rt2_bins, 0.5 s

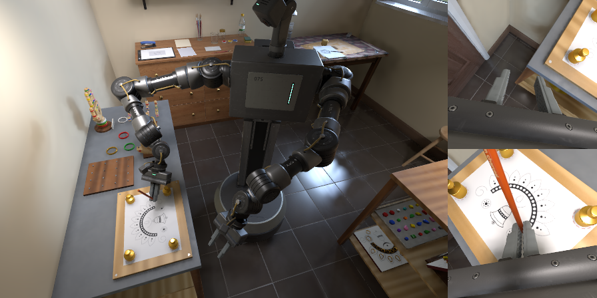R 497 -454 69, 63 -9 -77, -15 -99 -1, 5. L 682 -160 99, 42 -42 -80, -71 -70 0, 42. Base. Camera 989 -110 883, -71 -7 -70, -12 99 1

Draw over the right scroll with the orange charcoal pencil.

0 129 128 117 128 128 128 255 128 128 128 128 128 128 157 128 128 128
